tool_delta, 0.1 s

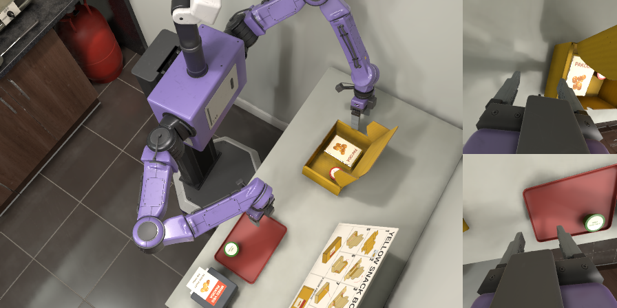R -5 1421 392, 6 100 -3, -60 1 -80, 68. L 378 1454 764, 7 94 -32, -59 -22 -78, 78. Base. Camera 1531, -7 91 40, 100 8 0

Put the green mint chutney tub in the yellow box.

R479575504499493500500 L500499502501500500500
